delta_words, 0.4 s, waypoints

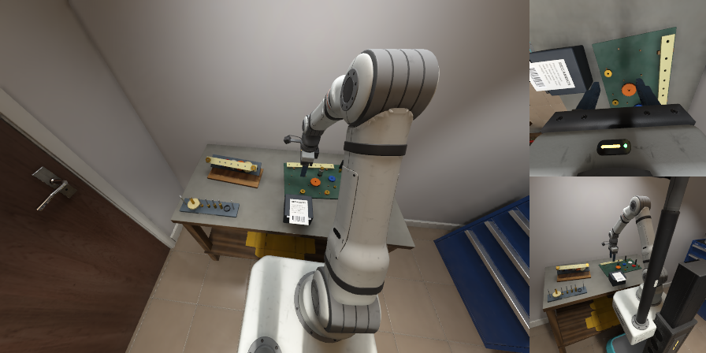R 173 593 534, -1 100 -1, 14 1 99, 66. Base. Head 8 51. Camera 746, 0 77 63, 100 0 0

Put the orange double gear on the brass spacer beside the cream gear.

R right 83 down 33 away 18 tipaway 0 B500500500 E500500
